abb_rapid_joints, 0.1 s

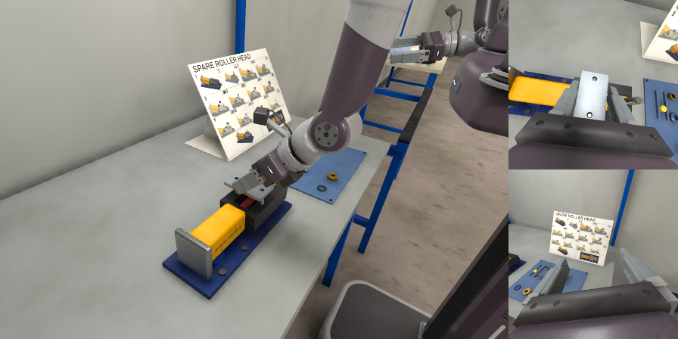R joints 60 14 60 133 -71 -86 138, 325 -223 318, 94 26 -22, 31 -92 25, 94. L joints 39 27 72 75 138 39 5, 436 368 114, 69 1 -73, 1 -100 0, 54. Torso joints 902. Base. Camera 174 766 448, 45 -71 -54, -82 -56 6
T_ROB_R: MoveAbsJ [59.6,14.3,60.4,133.1,-70.9,-85.9,138.1], vmax, fine, tool0;
T_ROB_R: g_MoveTo 94.0;
T_ROB_L: MoveAbsJ [38.7,26.7,72.3,75.5,137.9,39.2,5.3], vmax, fine, tool0;
T_ROB_L: g_MoveTo 53.5;
Set_torso [902.2];
Set_base [0.0,0.0,0.0];

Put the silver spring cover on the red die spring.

T_ROB_R: MoveAbsJ [59.6,14.3,60.4,133.0,-71.0,-85.9,138.1], vmax, fine, tool0;
T_ROB_L: MoveAbsJ [38.7,27.1,72.6,75.1,138.2,39.6,4.8], vmax, fine, tool0;
T_ROB_L: g_MoveTo 43.3;
Set_base [0.0,-0.2,0.0];
